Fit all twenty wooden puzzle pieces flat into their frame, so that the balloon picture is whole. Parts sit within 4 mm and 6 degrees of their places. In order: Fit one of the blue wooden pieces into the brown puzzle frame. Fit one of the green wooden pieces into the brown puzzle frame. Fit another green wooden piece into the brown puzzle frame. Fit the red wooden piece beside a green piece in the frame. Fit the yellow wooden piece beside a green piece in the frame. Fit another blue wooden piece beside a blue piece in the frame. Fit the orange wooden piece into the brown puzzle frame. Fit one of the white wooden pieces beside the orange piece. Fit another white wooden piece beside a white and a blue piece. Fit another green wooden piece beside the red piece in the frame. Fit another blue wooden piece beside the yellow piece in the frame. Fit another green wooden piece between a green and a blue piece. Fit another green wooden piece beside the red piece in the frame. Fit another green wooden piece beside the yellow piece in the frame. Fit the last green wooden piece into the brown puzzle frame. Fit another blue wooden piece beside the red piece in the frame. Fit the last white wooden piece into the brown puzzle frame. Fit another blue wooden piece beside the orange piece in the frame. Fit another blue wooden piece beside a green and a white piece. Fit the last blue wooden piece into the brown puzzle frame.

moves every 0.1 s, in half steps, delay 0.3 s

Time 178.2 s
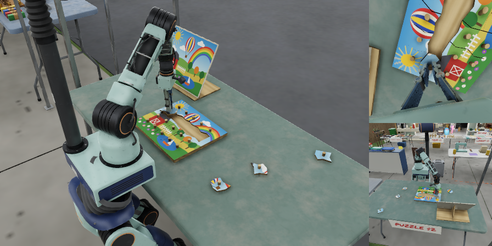C537 R471747606500600500475500403012e474618541

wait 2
R500502500
R498506501
R498508501
R500510500
R500510500
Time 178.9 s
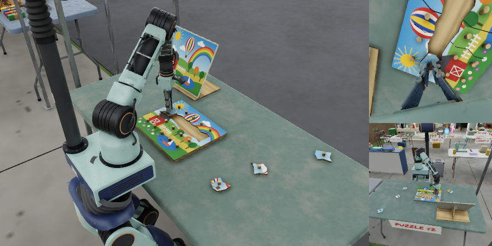C537 R471748606500600500475500403012e474618541

R498508501
R498506501
R501506502
R501506502
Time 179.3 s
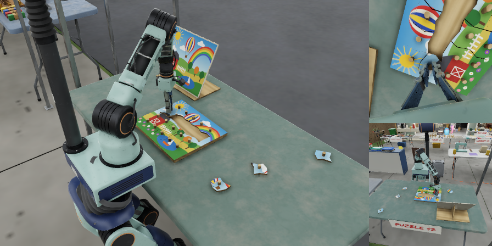C537 R471750606500600500475500403012e474619542

hold
hold
hold
R498500501500502500523
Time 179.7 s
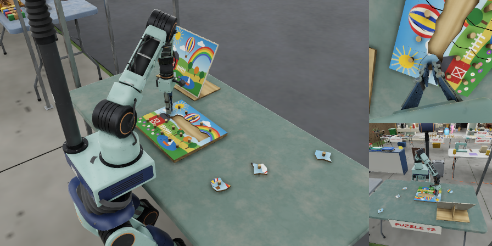C537 R471751606500600500475500403012e475620543

hold
hold
hold
hold
hold
